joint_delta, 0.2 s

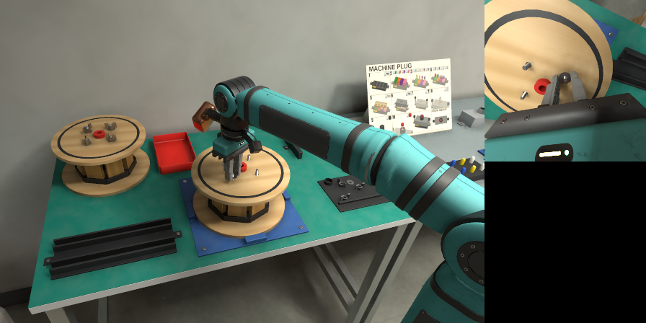R joints -4 -6 101 0 85 -8, 595 38 160, 0 0 -100, -21 98 0, 22. Camera 38 474 728, 61 -51 -60, -61 -79 5

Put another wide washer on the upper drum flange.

R500500507500493500478
